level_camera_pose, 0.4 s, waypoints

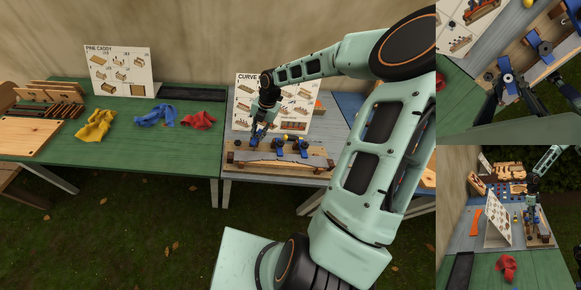R 181 591 508, 0 100 0, 83 0 -55, 25. Base. Camera 1529, 0 79 61, 100 0 0
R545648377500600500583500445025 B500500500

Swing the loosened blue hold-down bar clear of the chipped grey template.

R545648382500600500522500402014
